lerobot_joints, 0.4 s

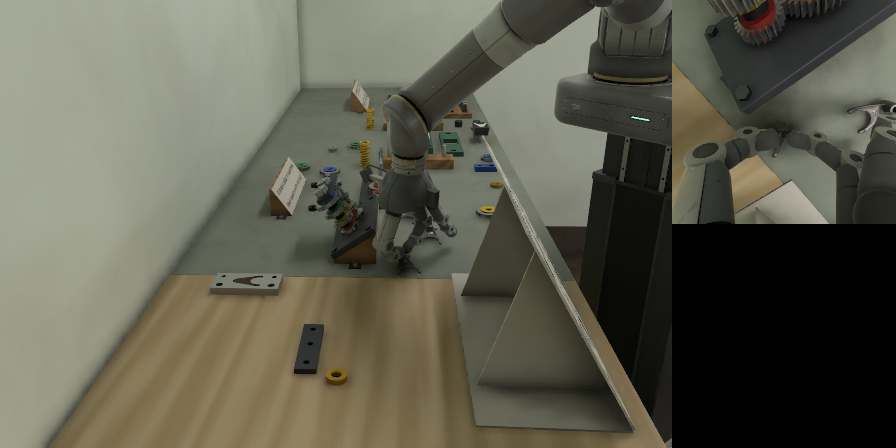R joints -30 70 -56 122 71 53 71, 447 -179 24, -5 -11 -99, -98 -21 7, 8, tips 0 -18 158, 30 121 161, 0 13 160, -30 119 162. Torso joints 866. Base. Camera 1195 663 552, -53 -76 -38, -81 58 -3
{"j1.pos": -29.7, "j2.pos": 70.2, "j3.pos": -56.4, "j4.pos": 122.0, "j5.pos": 70.7, "j6.pos": 53.2, "j7.pos": 70.6, "grip.pos": 5, "thumb_x.pos": 0.0, "thumb_y.pos": -18.1, "thumb_z.pos": 158.2, "index_x.pos": 30.3, "index_y.pos": 120.6, "index_z.pos": 160.6, "middle_x.pos": 0.0, "middle_y.pos": 13.2, "middle_z.pos": 160.2, "ring_x.pos": -30.3, "ring_y.pos": 119.3, "ring_z.pos": 161.7, "t1.pos": 866.3, "forward.pos": 0.0, "left.pos": 0.0, "turn_left.pos": 0.0}

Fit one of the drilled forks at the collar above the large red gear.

{"j1.pos": -29.7, "j2.pos": 70.2, "j3.pos": -56.4, "j4.pos": 122.0, "j5.pos": 70.7, "j6.pos": 53.2, "j7.pos": 70.6, "grip.pos": 0, "thumb_x.pos": 0.0, "thumb_y.pos": -12.9, "thumb_z.pos": 155.6, "index_x.pos": 30.3, "index_y.pos": 118.7, "index_z.pos": 162.6, "middle_x.pos": 0.0, "middle_y.pos": 4.0, "middle_z.pos": 155.9, "ring_x.pos": -30.3, "ring_y.pos": 118.3, "ring_z.pos": 162.7, "t1.pos": 866.3, "forward.pos": 0.3, "left.pos": 0.0, "turn_left.pos": 0.0}
